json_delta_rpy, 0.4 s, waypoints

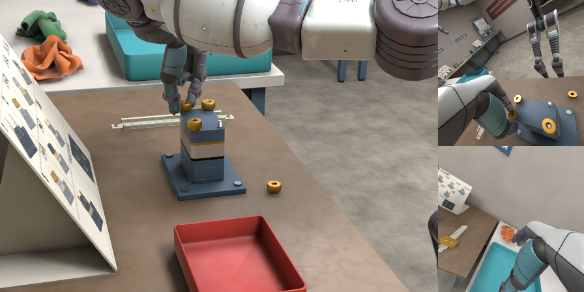R 546 -430 444, 0 0 -100, 100 0 0, 119, tips 21 -14 152, 30 130 154, 6 130 155. L 735 116 133, 1 -1 -100, 68 74 0, 11, tips 21 -35 153, 23 -79 155, 9 -54 93. Camera 837 1342 585, -12 -91 -40, -99 13 1

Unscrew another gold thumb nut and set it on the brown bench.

{"right": {"position": {"x": -0.6, "y": 0.3, "z": 0.4}, "rotation": {"roll": 0.1, "pitch": -0.1, "yaw": 0.0}}, "left": {"position": {"x": -0.8, "y": 0.3, "z": 0.8}, "rotation": {"roll": 0.8, "pitch": 0.4, "yaw": -3.4}, "grip": 0.00, "thumb": {"thumb_x": 0.9, "thumb_y": -9.3, "thumb_z": -2.1}, "index": {"index_x": 1.7, "index_y": 10.2, "index_z": -2.7}, "middle": {"middle_x": 0.0, "middle_y": 0.5, "middle_z": -2.5}}}
